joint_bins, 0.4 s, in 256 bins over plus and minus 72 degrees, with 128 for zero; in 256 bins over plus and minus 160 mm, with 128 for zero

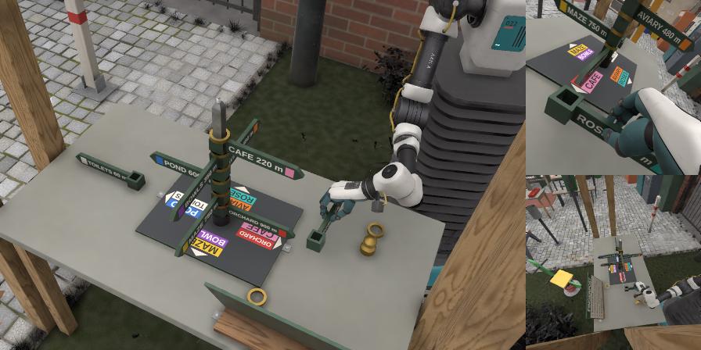R joints 26 9 68 -38 -94 104, 487 -443 77, 11 -19 -97, -30 -94 15, 5, tips 19 43 122, 22 64 125, 4 62 128, -10 40 66, -21 39 59. Torso joints 344. Base. Camera 1387 -584 1187, -68 -4 -73, -11 99 4

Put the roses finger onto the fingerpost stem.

132 129 135 129 122 116 0 128 128 128 128 128 128 128 128 128 128 128 128 128 128 128 128 128 128 128
